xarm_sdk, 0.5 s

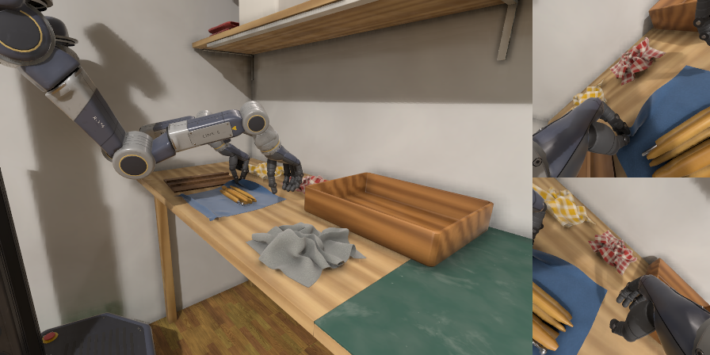R 631 -199 818, 0 0 -100, 97 26 0, 30, tips 15 24 125, 21 69 125, 4 69 125, -13 70 122, -28 72 109. L 594 28 789, 2 0 -100, -99 -11 -2, 0, tips 14 -38 125, 23 -48 125, 7 -49 126, -10 -43 56, -22 -42 51. Base. Camera 226 -893 1070, 44 86 -27, 89 -46 1
right.set_servo_cartesian([631.0, -198.8, 818.2, 180.0, -0.3, 105.0])
right.set_gripper_position(266)
right.move_thumb(15.0, 24.1, 124.7)
right.move_index(20.9, 69.3, 125.2)
right.move_middle(4.0, 69.1, 125.1)
right.move_ring(-12.8, 69.7, 121.8)
right.move_little(-27.7, 72.2, 109.4)
left.set_servo_cartesian([593.5, 28.5, 788.7, -179.0, -0.3, -83.8])
left.set_gripper_position(0)
left.move_thumb(14.2, -37.7, 124.9)
left.move_index(23.0, -48.3, 125.1)
left.move_middle(7.4, -49.4, 125.8)
left.move_ring(-9.7, -42.9, 55.8)
left.move_little(-21.9, -41.8, 51.2)
base.move(0.0, 0.0, 0.0)

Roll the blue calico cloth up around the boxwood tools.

right.set_servo_cartesian([634.0, -191.3, 812.5, 179.7, -0.3, 99.8])
right.set_gripper_position(265)
right.move_thumb(15.2, 24.0, 124.2)
right.move_index(20.6, 69.3, 124.9)
right.move_middle(4.0, 68.3, 125.0)
right.move_ring(-12.8, 69.6, 121.8)
right.move_little(-27.7, 72.4, 109.4)
left.set_servo_cartesian([593.7, 28.7, 789.5, -179.1, -0.3, -86.7])
left.move_thumb(16.8, -58.2, 117.0)
left.move_index(20.4, -39.1, 121.3)
left.move_middle(5.3, -40.4, 121.2)
left.move_ring(-10.2, -42.5, 56.0)
left.move_little(-21.3, -41.0, 51.8)
